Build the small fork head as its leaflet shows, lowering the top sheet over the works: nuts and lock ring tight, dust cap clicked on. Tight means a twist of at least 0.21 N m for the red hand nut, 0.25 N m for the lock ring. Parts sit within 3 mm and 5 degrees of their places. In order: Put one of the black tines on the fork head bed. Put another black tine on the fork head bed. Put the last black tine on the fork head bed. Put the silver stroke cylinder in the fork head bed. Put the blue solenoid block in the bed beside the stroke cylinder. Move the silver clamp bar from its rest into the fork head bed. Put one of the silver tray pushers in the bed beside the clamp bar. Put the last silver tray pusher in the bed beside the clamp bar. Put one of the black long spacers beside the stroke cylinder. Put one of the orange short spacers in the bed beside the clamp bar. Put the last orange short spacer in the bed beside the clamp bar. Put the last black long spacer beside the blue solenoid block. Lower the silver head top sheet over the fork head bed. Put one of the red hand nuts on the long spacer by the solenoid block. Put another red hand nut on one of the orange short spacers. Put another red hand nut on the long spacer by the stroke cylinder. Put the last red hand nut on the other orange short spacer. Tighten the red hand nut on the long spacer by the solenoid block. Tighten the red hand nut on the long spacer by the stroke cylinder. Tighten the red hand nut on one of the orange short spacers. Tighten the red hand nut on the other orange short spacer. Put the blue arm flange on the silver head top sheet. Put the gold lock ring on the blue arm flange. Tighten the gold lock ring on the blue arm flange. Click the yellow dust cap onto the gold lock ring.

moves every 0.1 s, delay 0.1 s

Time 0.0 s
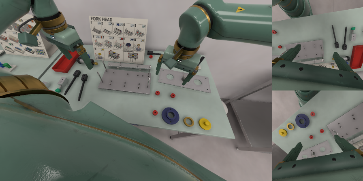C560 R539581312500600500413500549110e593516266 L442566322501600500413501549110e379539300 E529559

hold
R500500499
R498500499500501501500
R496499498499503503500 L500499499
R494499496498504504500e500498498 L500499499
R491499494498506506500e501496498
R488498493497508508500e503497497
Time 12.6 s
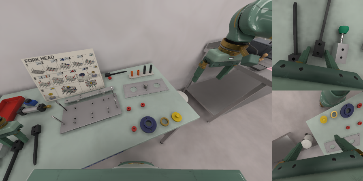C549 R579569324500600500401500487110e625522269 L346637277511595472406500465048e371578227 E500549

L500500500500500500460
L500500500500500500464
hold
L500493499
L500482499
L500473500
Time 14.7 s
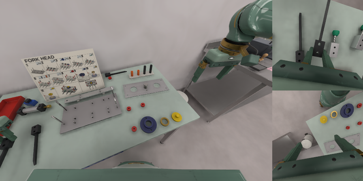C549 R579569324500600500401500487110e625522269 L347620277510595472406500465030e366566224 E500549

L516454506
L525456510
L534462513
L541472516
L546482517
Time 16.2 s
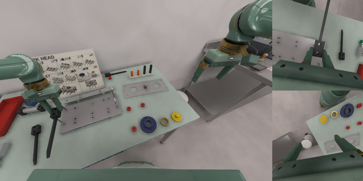C549 R579570324500600500401500487110e625522269 L406603305510595469406498465030e370524263 E500549

L503548507e514505528
L500546502e516502527
L500536500500501500500e515500523
L500525500e511501516
L500512500e506502509
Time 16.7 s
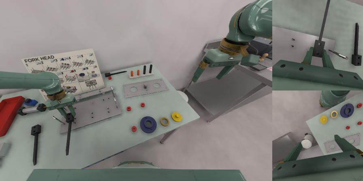C549 R579569324500600500401500487110e625522269 L407625308510595469406499466030e378525276 E500549

Le502501503
hold
hold
L500501500
L499504501500499499500
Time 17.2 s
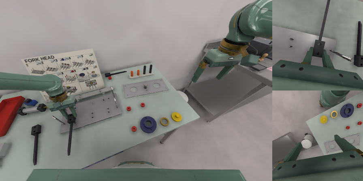C549 R579570324500600500401500487110e625522269 L407626308510595469406499466030e378526277 E500549

L499505501
L499505501501499500500
L500505500
L501505499e503500505
L500506500e505499506
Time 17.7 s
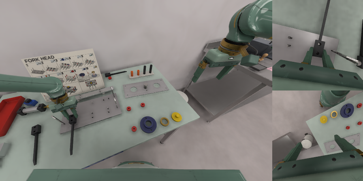C549 R579570324500600500401500487110e625522269 L407630309510595471406499465030e379527278 E500549

L500506500e505500506
L500507499e504501505
L501506499e503503504
L500503499e502502503
hold
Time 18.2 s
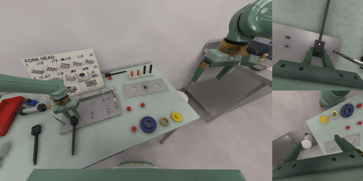C549 R579570324500600500401500487110e625522269 L407633309510595470406499465030e380528280 E500549

hold
L500500499500500500500
L500501499500500500515
L500501499500500500513
hold
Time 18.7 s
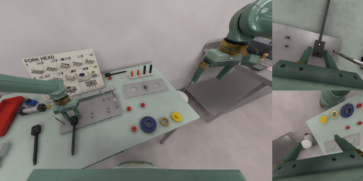C549 R579569324500600500401500487110e625522269 L407633309511595470406500465045e381528280 E500549

L500500500
L500498500
L500485500
L500471500501500500500
L500457500502498501500
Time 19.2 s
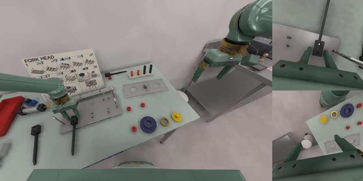C549 R579569324500600500401500487110e625522269 L407628309511595471406500465043e379524278 E500549

L500449499503497502505
L501446498504496502500
L499447496504496502500
L492458488504496502500e487483464
L482472480504497503500e482495457
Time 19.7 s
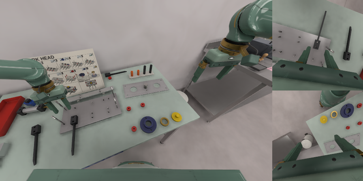C549 R579570324500600500401500487110e625522269 L405602306509598480409500459048e374510262 E500549

L466486478504496503500
L453495481504496503500
L448500483504496502500
L447502484503497503500
L447507485503497503500
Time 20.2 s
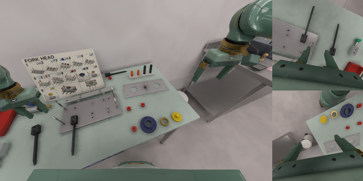C549 R579569324500600500401500487110e625522269 L383598297507599489412501453048e365516238 E500549

L448513485504496504500
L453525487504496504500
L460535489504496504500
L471544492504497503500
L481546495504497504500
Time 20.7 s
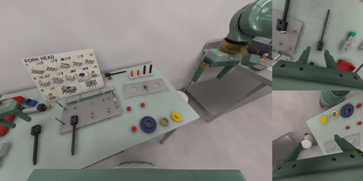C549 R579569324500600500401500487110e625522269 L361613292503600497415501447048e363520232 E500549

L490539497503498503500
L495528498502499502500
L498515498
hold
hold
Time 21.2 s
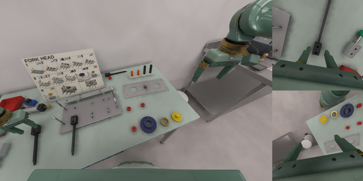C549 R579569324500600500401500487110e625522269 L358626291500600500416500445048e362527234 E500549

hold
L499508501
L499517502
L499522502
L499520500500501500500
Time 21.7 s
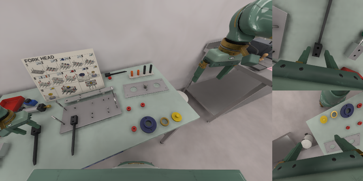C549 R579569324500600500401500487110e625522269 L358632292500600500416500445048e361533235 E500549

L500516499
L501511499
L500505500
hold
hold
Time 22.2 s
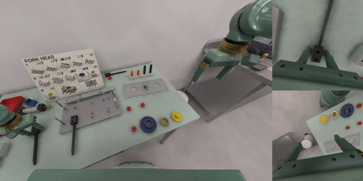C549 R579569324500600500401500487110e625522269 L358637292500600500416500446048e361537235 E500549

L500500500500500501460
L500500500500500501460
L501500500500500500460
L500499499500500499490
L500497499500500500490
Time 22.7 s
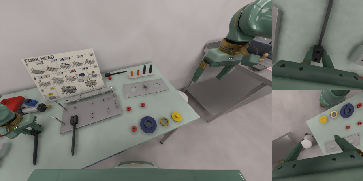C549 R579569324500600500401500487110e625522269 L358637292500600500416500446030e361537235 E500549

L500487499500500500490
L501476500
L501472501
L501474500
L500483500
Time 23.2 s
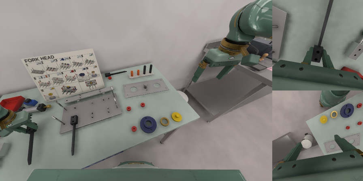C549 R579569324500600500401500487110e625522269 L358627292500600500416500446030e362528234 E500549

hold
hold
hold
L501485500
L503471500499501500500
L509458502499502500500
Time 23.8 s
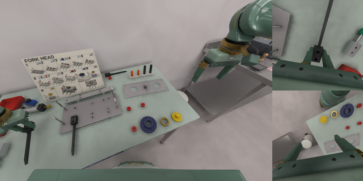C549 R579569324500600500401500487110e625522269 L358622292500600500416500446030e363523233 E500549

L516454505500503500500
L525456508500503500500
L534463511500503500500
L543473513499503499500
L548483514499503499500e499504512
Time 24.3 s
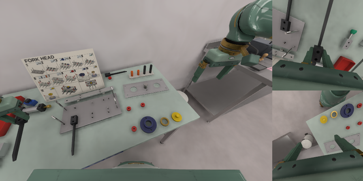C549 R579569324500600500401500487110e625522269 L370601296499600500413499450030e366512233 E500549

L550491514500503500500
L551496515500503500500
L550498515500503499500
L550499515500503499500
L551500515500504499500
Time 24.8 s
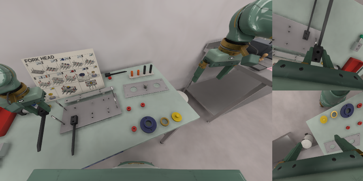C549 R579569324500600500401500487110e625522269 L394598303499600499411498455030e365516243 E500549

L552502515500504499500
L550508514500503499500
L548515513500503499500
L542526511500504498500
L534534509500504498500
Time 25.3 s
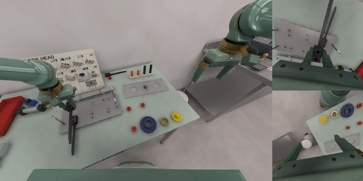C549 R579569324500600500401500487110e625522269 L422603310498600498408497461030e382507273 E500549

L524541506500503499500e520522536
L515542503500503499500
L508535501
L503525500
L500512500
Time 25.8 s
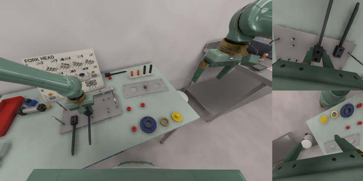C549 R579569324500600500401500487110e625522269 L432624313499600498406498465030e391518287 E500549

L500503499
hold
hold
L499501499
L499503499
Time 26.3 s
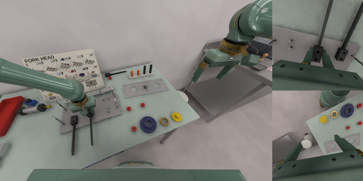C549 R579569324500600500401500487110e625522269 L432626313499600498406499465030e391519288 E500549

L499505499501500499500
L500505499
L500505499
L500505499
L500506499
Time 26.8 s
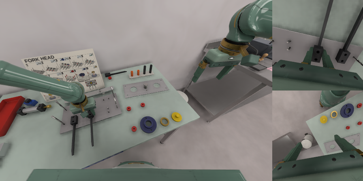C549 R579569324500600500401500487110e625522269 L432630313500600499406500465030e391521288 E500549

L500506499
L500506499
L500506499
hold
hold
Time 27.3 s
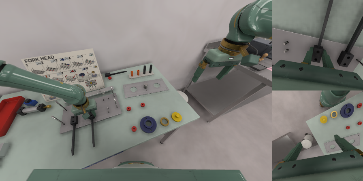C549 R579569324500600500401500487110e625522269 L432633313500600499406500465030e391523290 E500549

L500502499500500500514
L500502499500500500513
hold
hold
L500497500
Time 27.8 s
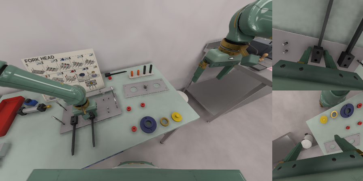C549 R579569324500600500401500487110e625522269 L432634313500600499406500465043e391524290 E500549

L500487500
L500475500500501500500
L499466500500506500500e490480485
L497460500500511500500e488479481
L496459501500515500500e489479480
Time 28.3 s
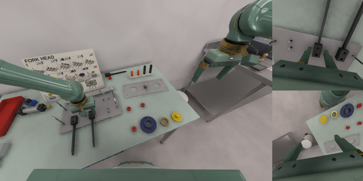C549 R579569324500600500401500487110e625522269 L431623313500600500404500470043e388516284 E500549

L495459501500517501500e490481480
L494460501499517501500
L493460501499517500500
L494461501499517500500
L494464501500515500500
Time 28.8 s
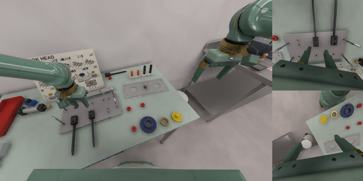C549 R579569324500600500401500487110e625522269 L428601313500600500400500500043e382507272 E500549

L495471501500512500500
L496480500499509501500
L498490500
L500497500500501500500
hold
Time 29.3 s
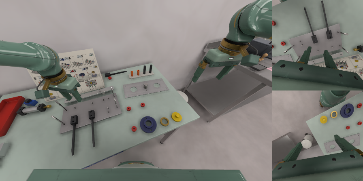C549 R579569324500600500401500487110e625522269 L427590314500600500401500517043e381504268 E500549

L500500500500500500500
hold
B500499504
B500498510
B501497518
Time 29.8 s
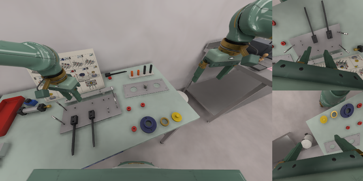C549 R579569324500600500401500487110e625522269 L427590314500600500401500517043e381504268 E500549

L499499499 B501496525
B501495533
B502494540
B502492547
B502491553
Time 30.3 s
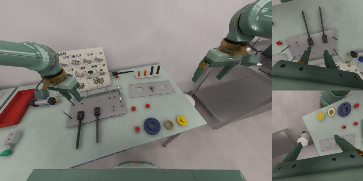C549 R579569324500600500401500487110e624522271 L427590314500600500401500517043e380504266 E500549

B503491559
B503490564
B503489569
B504488573
B504487577
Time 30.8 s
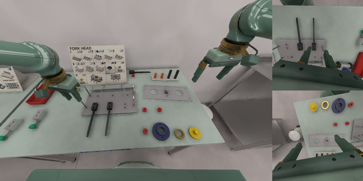C549 R579569324500600500401500487110e624522273 L427590314500600500401500517043e380504265 E500549

B504487580
B504487582
B504487585
B504486586
B504486585
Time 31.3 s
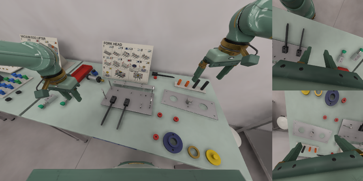C549 R579569324500600500401500487110e624522273 L427590314500600500401500517043e380504264 E500549

B504486586
B504487585
B504487583
B504487580
B504487577
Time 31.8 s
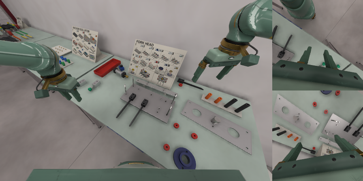C549 R579569324500600500401500487110e624522273 L427590314500600500401500517043e380504265 E500549

B504488574
B503489569
B503490564
B503491559
B502491553
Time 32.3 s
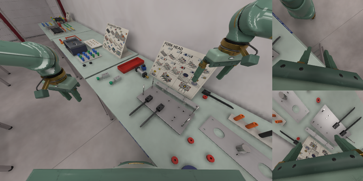C549 R579569324500600500401500487110e625522269 L427590314500600500401500517043e381504268 E500549

B502492547
B502493540
B501495533
B501496526
B501497519
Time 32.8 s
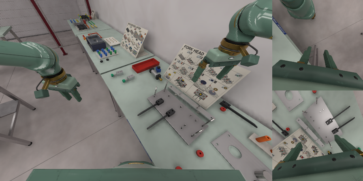C549 R579569324500600500401500487110e625522270 L426590314500600500401500517043e380504267 E500549

B500498510
hold
hold
hold
L500500500
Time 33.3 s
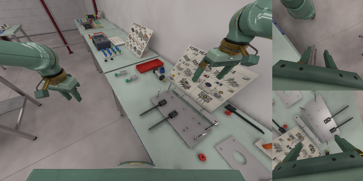C549 R579569324500600500401500487110e625522269 L427590314500600500401500517043e381504268 E500549

hold
hold
hold
R512507499500499500460
R524515498500497500460
R536522496500496500460
